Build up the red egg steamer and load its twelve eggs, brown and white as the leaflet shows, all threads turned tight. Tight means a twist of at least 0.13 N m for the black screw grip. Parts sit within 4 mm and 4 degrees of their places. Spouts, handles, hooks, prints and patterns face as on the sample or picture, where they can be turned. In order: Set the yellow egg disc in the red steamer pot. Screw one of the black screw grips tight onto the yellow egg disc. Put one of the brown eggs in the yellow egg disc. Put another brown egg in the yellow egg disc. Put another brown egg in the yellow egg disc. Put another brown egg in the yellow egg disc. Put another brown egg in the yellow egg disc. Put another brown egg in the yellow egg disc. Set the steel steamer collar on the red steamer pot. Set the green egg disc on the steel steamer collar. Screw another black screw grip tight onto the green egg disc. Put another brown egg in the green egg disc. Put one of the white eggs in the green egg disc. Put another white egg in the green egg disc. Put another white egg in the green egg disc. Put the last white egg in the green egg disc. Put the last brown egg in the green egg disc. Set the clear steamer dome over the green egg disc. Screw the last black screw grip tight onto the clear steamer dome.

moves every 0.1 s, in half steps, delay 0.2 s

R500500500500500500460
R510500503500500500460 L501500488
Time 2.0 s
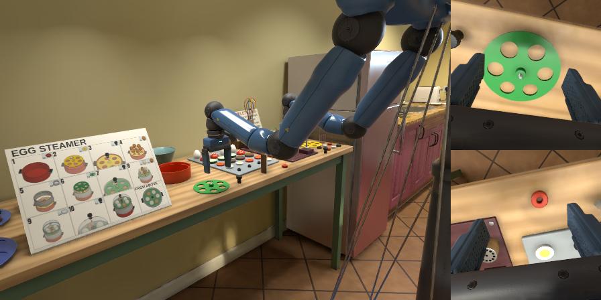C515 R573592584500600500423500436094e627557530 L487592516500600500423500436094e542555463

R527500507500500500460 L504502471
R554504517502500501500 L506504443503500502500
R583508525505500503500 L510506414505500506500
R600508529505500503460 L512508396504500508500
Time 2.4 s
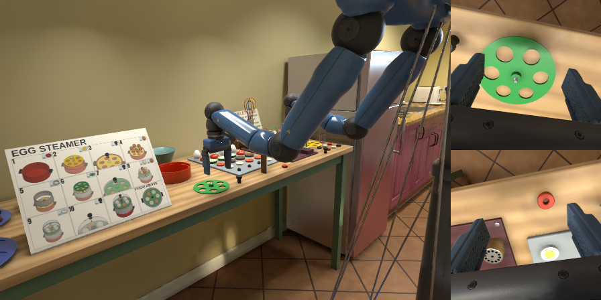C515 R577592585500600500423500436092e628558530 L487592512500600500423500436094e543557461

R606508531503500502469 L513510392504500508500
R605508532503500500500 L513510392503500507500
R603510534 L513512392501500506500
R603512534500500497500 L514512390
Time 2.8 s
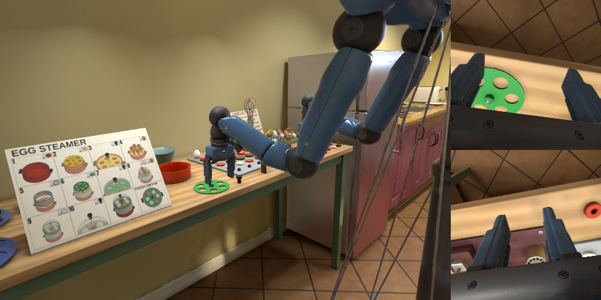C515 R599594592497600503423500436039e640563527 L490594489494600505423498436094e552565446

R603514534498500496500 L517512390496500502500
R605518532495500497500 L519510391
R605520532495500497500 L521510390496500499500
R603520534 L521512390
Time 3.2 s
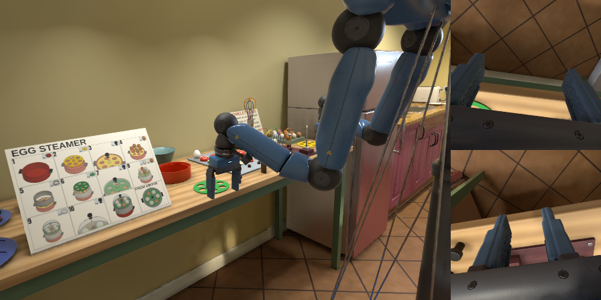C515 R619596598499600503423501436039e648565527 L493596468492600505423497436094e564570433

R603520534 L521512390494498498500
R602520533 L524512390
R602522533 L527512389495500497500
R603520534 L529512390496500495500
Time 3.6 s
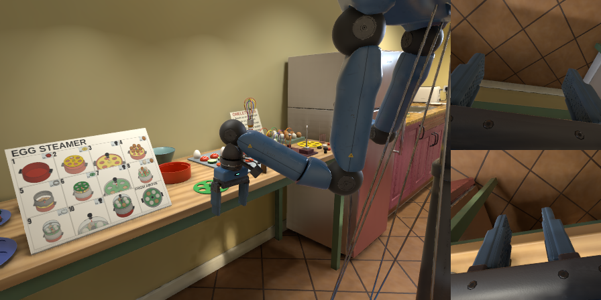C515 R643601606499600500423500436039e655564530 L498599443492600502423495436094e575571427

R603520534 L528510392496500495500
R602520533 L530510392496500495500
R602520533 L533512391496500495500
R602520533 L532512393496500495500
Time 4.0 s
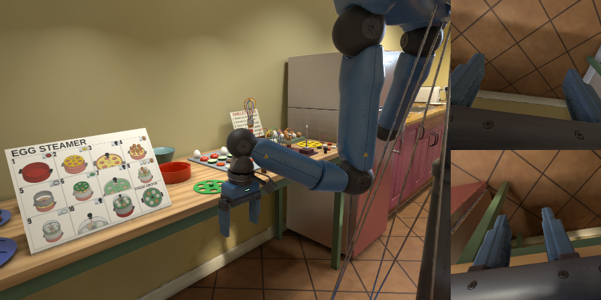C515 R669607614499600500423500436039e663562535 L505601416495600501423497436094e581571427

R602520533 L532512395498500496500
R602520533 L527508414498500496500
R599520533 L518506439
R581516528 L508504464500500497500
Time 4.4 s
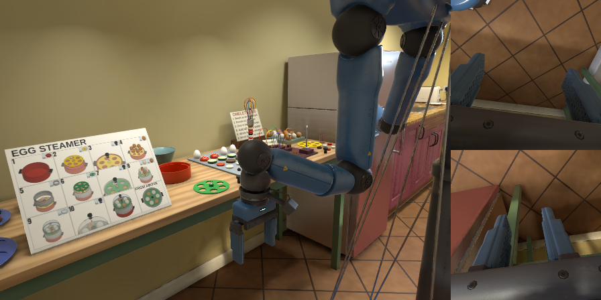C515 R689611620500600500423500436039e671557543 L512603396498600500423498436094e581571428

R555510519
R529504511
R509500504
hold
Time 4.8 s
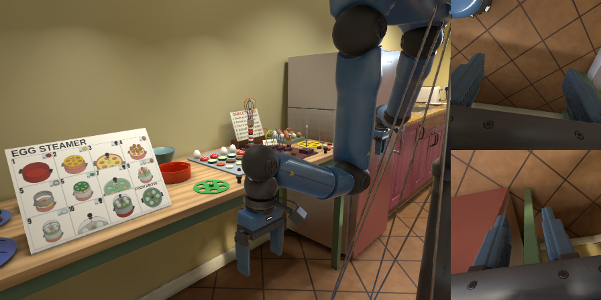C515 R707615626500600500423500436039e680550551 L515604387499600500423500436094e579571427

hold
hold
R500494500 L500494500
R500482500e500480503 L500482500e502482501
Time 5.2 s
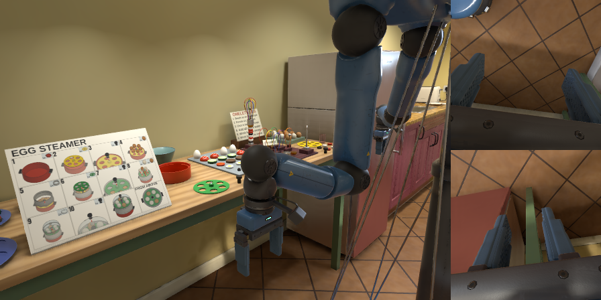C515 R708615626500600500423500436039e681549551 L514604387500600500423500436094e579571427

R500466500e500460503 L500466500e502462501
R502452501e500452503 L501454498e502454501
R500448500e502456501 L501448498e498458499
R500450500e500458500 L500450500e498460499
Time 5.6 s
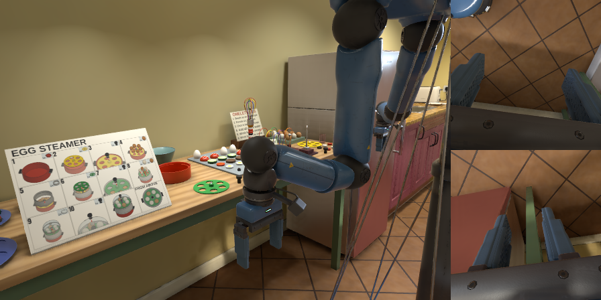C515 R708609627500600500423500436039e681545551 L514599387500600500423499436094e579567427

R500456500e500460500 L500456500e500460500
R500460500e500460500 L500460500e500460500
R500468500e500458503 L500468500e502460501
R498482499e500468503 L500482500e505470503
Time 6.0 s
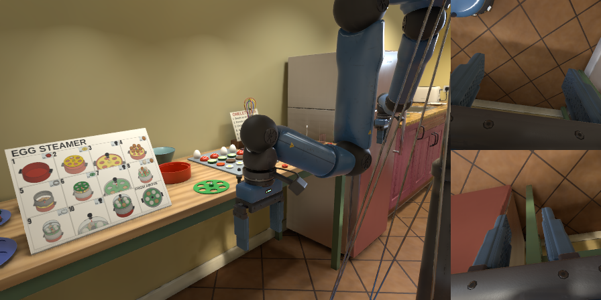C515 R708598627500600500423500436039e681535551 L514588387500600500423499436094e578557427

hold
hold
hold
hold
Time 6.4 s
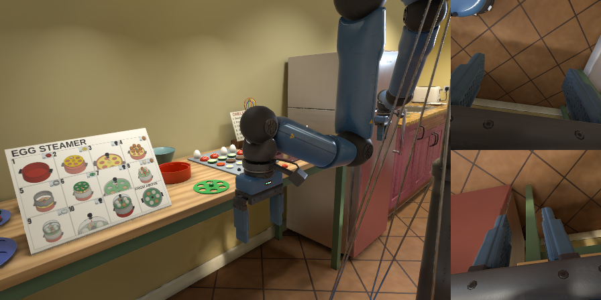C515 R708595627500600500423500436039e681529552 L514585387500600500423500436094e579551427

hold
B501500500
B504501500
B508502500
B512503500
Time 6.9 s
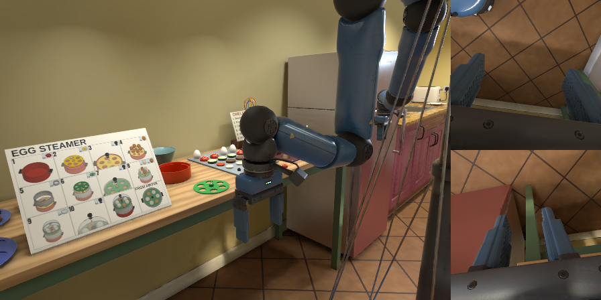C515 R708595627500600500423500436039e681529552 L514585387500600500423500436094e579551427

B516504500
B519505500
B522505499
B525506499
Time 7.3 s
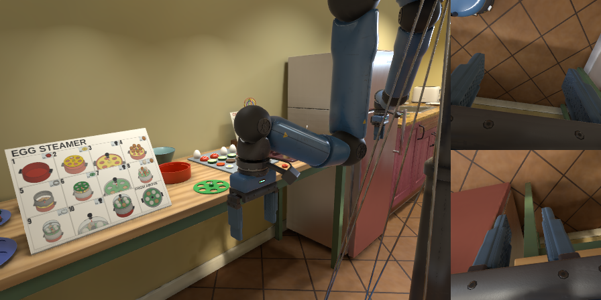C515 R704595630500600500423500436039e677529555 L511585390499600500423499436094e575551430

B528507500
B531508500
B534508499
B536508499
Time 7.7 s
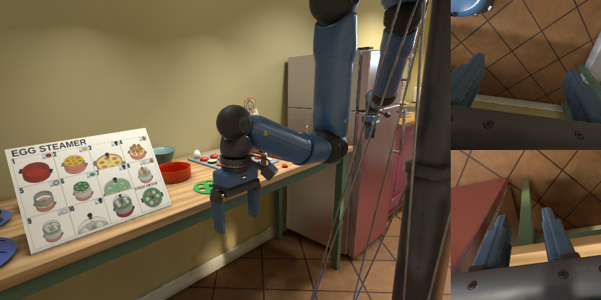C515 R695595636500600500423500436039e668529561 L501585397499600500423499436094e566551437

R499500502 B537509500
B538509500
B539509499
B540510499
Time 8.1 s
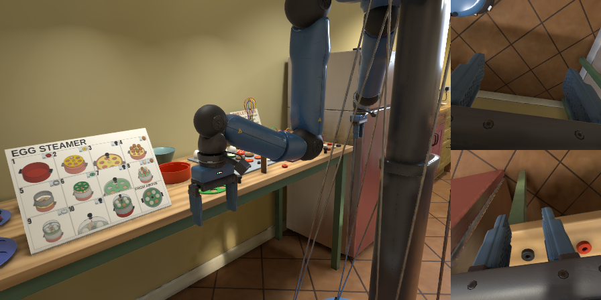C515 R682595646500600500423500436039e655529571 L488585407500600500423500436094e552551447

B541510499
B541510500
B541510500
B540510499
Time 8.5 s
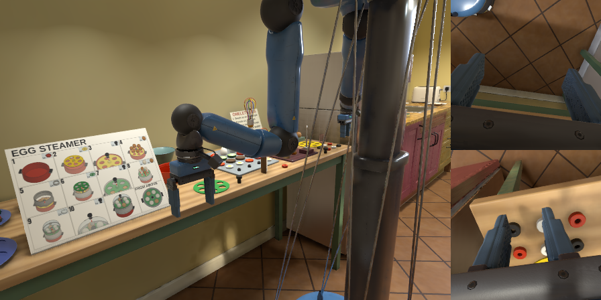C515 R670595655500600500423500436039e640529582 L475585417499600500423500436094e537551458

B539509499
B538509500
B536508500
B533508499
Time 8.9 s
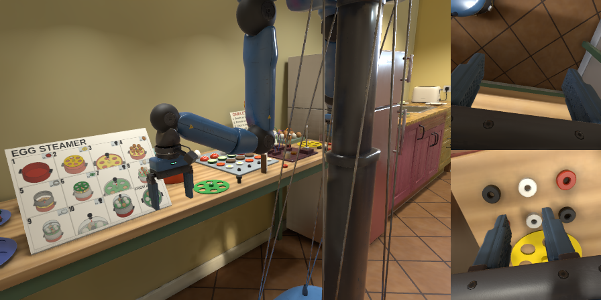C515 R653595668500600500423500436039e625529593 L457585430500600500423500437094e522551469

B531508499
B528507500
B526506500
B523505500
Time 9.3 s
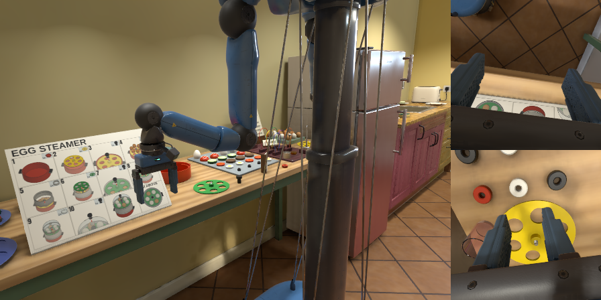C515 R642595676500600500423500436039e613529602 L446585439500600500423500437094e510551479

B519505499
B515504500
B512503500
B509502500
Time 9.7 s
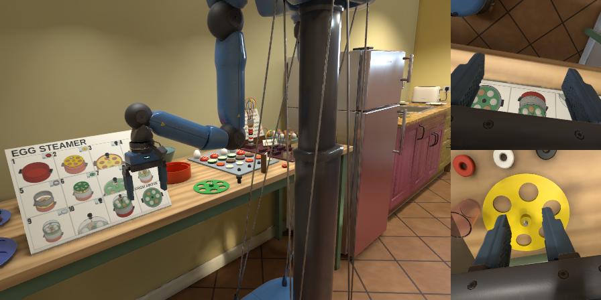C515 R633595683500600500423500436039e605529609 L437585445500600500423500437094e501551485

hold
hold
hold
hold
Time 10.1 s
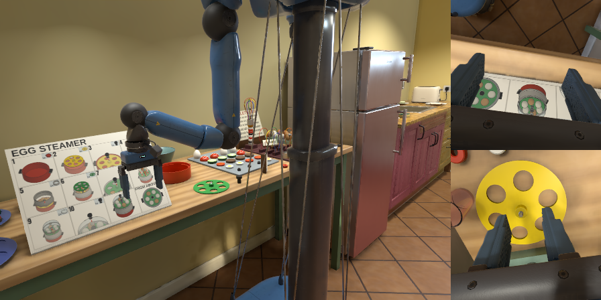C515 R629595686500600500423500436039e601529611 L433585448500600500422500437094e498551488

hold
hold
hold
R500504500 L500504500
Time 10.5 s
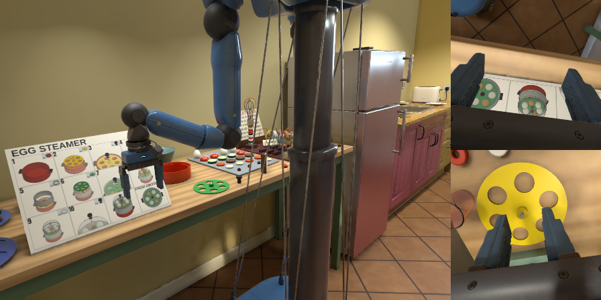C515 R630595686500600500423500436039e602529611 L434584448499600500422500437094e498551488

R500514500e500516500 L500514500e500516500
R501526498e500530500 L501526498e498530499
R500528500e500532500 L501528498e498532499
R500516500e500520500 L500518500e500520500
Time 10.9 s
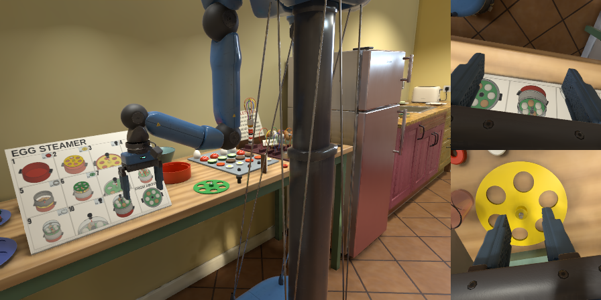C515 R629597686500600500423500436039e601530611 L433586448500600500422500437094e498552488

R500504500
R500500500
hold
hold
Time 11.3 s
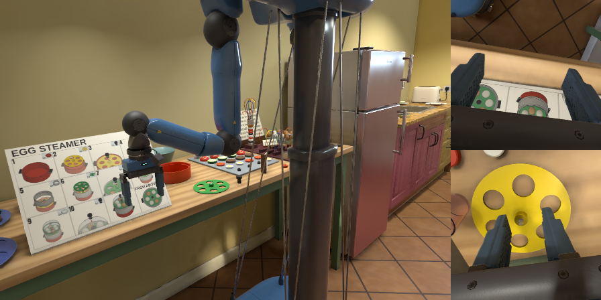C515 R629601686500600500423500436039e601535611 L433590448500600500422500437094e498557488

hold
R499506512
R497510522
R496514524
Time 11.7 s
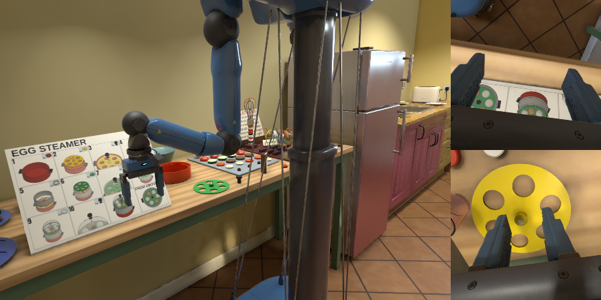C515 R630601686500600500423500436039e601535611 L433590448500600500422500437094e498557488

R496522519
R499532512
R499538504
R500534500
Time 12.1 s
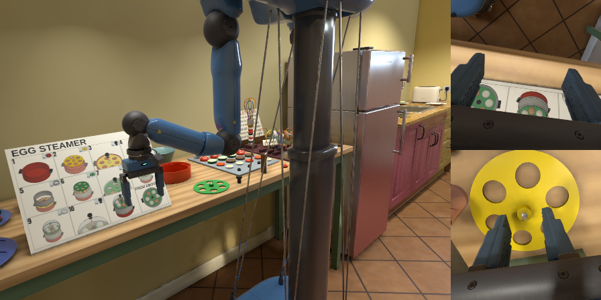C515 R629604690500600500423500436039e602530617 L433590448500600500422500437094e498557488

R500524500
hold
R500502500
hold
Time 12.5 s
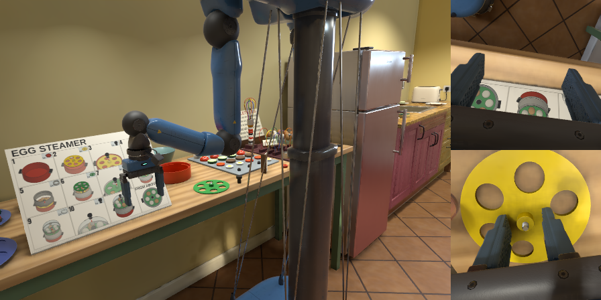C515 R629612691500600500423500436039e604526620 L433590448500600500422500437094e498557488

R501500498
hold
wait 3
R501498498
hold
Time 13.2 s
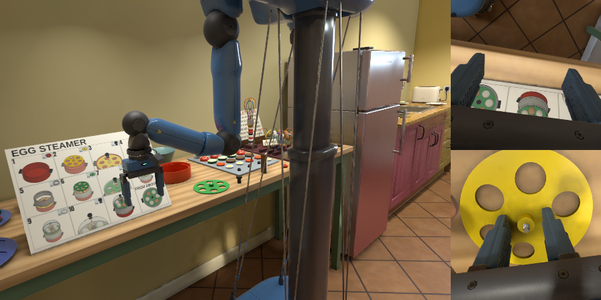C515 R629612691500600500423500436039e604526620 L433590448500600500422500437094e498557488

hold
hold
R500500500500500500493
hold
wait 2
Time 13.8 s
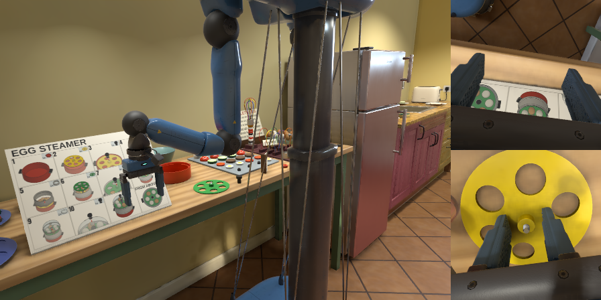C515 R629612691500600500423500436039e604526620 L433590448500600500422500437094e498557488

R500500500500500500493
hold
R500498500500500500493
hold
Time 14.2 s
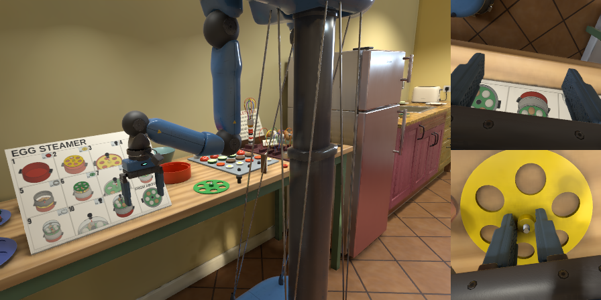C515 R629612691500600500423500436025e604526620 L433590448500600500422500437094e498557488

R500500500500500500493
hold
R500498500500500500493
R500498500500500500504
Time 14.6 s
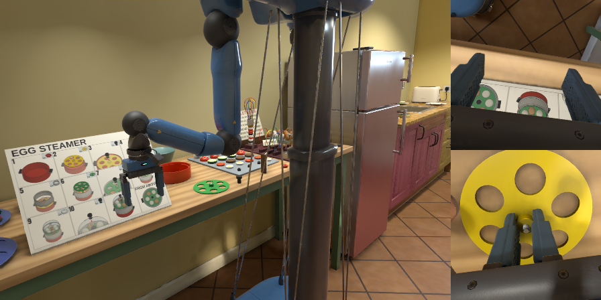C515 R629612691500600500423500436019e604526620 L433590448500600500422500437094e498557488

hold
R500500500
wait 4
R500482500
R500460500
R498432499
R495408494
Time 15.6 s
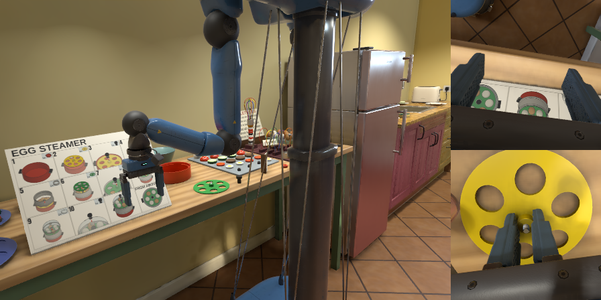C515 R629612691500600500423500436019e603527620 L433590448500600500422500437094e498557488

R482400487
R463406479
R441422469
R424440459
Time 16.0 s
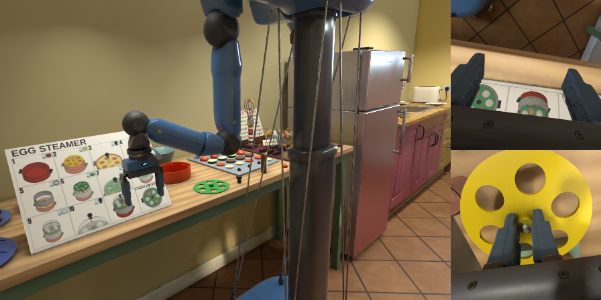C515 R627592690500600501423501436019e601533614 L433590448500600500422499437094e498557488

R415452453502500501500
R413458454506498499500
R413460454516498499500
R414460452526500498500
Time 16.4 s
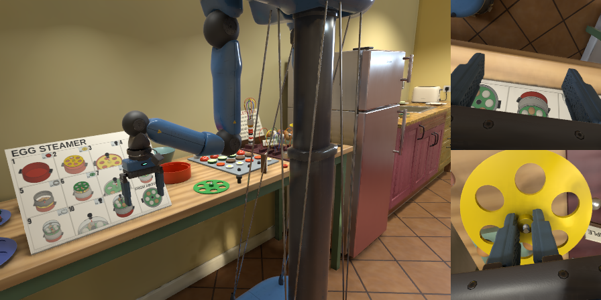C515 R612578682500600502423502437019e593541606 L433590448500600500422499437094e498557488

R413462450527500499500
R411466450523500502500
R409476449518498505500
R407486448511498508500
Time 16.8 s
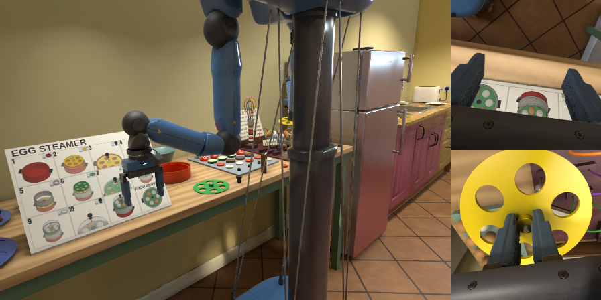C515 R593569671502598519423514437019e584550591 L433590448500600500422499437094e498557488

R406498447506498509500
R405506444502498508500
R406510442499498509500 L500498500
R405512441496498509500
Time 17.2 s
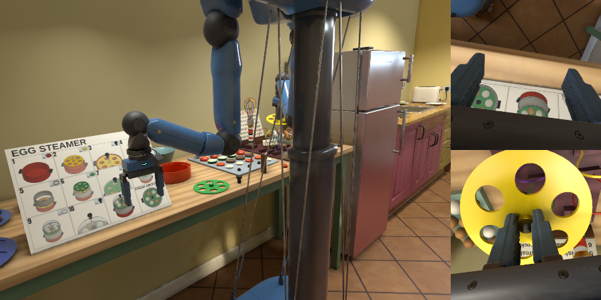C515 R575565661499596528423517438019e579554577 L433590448500600500422500437094e498557488

R405512441496498509500
R405512441494498508500
R405512441493498507500 L500500500
R405512441492498509500
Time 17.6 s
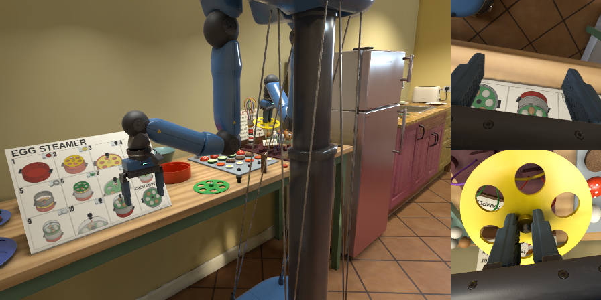C515 R552567646492596527423511437019e577556567 L433590448500600500422500437094e498557488

R405512441492498509500
R406512439491498506500
R407512438491500506500
R407512438491500506500
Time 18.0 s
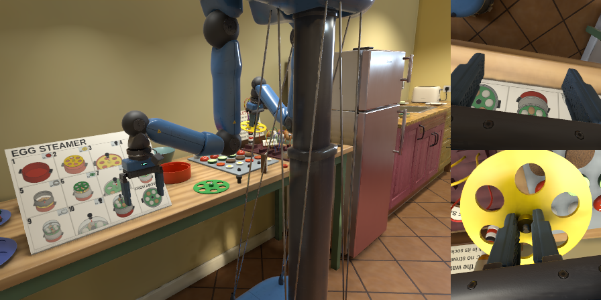C515 R531570633487597522424504436019e575556564 L433590448500600500422500437094e498557488

R408510436491498503500
R409510434490498500500
R408512436490498500500
R408512436490498500500
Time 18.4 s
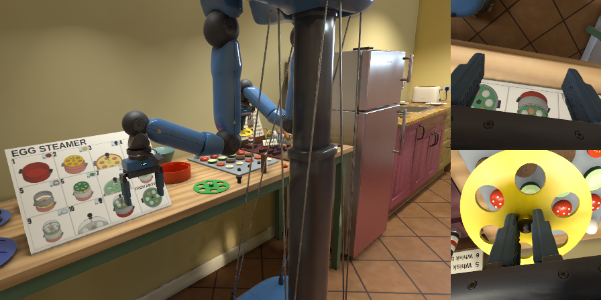C515 R511572619484597516424498435019e571556564 L433590448500600500422500437094e498557488

R409512434491500499500
R411510436491500496500
R411510436492500494500
R412510434491500492500
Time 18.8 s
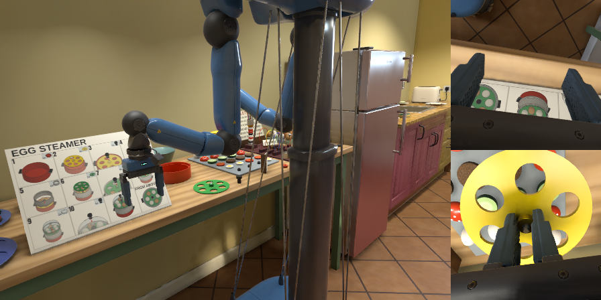C515 R494574606485598510424495435019e562554566 L433590448500600500422500437094e498557488

R413510432494498488500
R416510432495498487500
R416510432494500488500
R416510432495500489500
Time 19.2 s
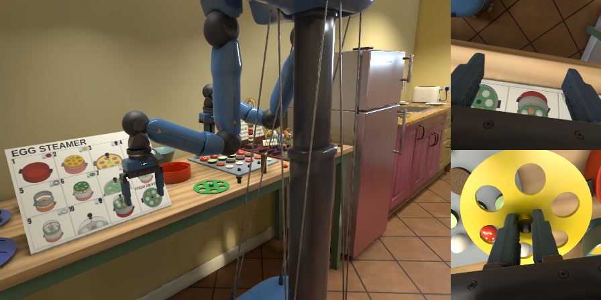C515 R472577590492600504424497435019e547550566 L433590448500600500422499437094e498557488

R417510430
R417510430
R417514430
R419524434
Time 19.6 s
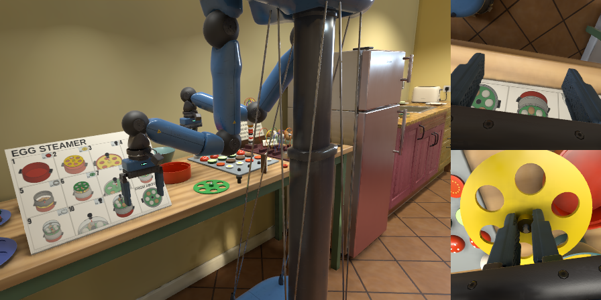C515 R456579577501600501424501435019e530541563 L433590448500600500422500437094e498557488

R436548448
R455568464
R475562480
R492542494
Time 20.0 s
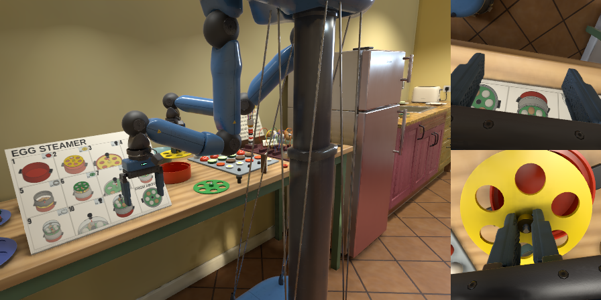C515 R437586561501600501424501435019e516530558 L433590448500600500422500437094e498557488

R500522500
R500506500
hold
hold
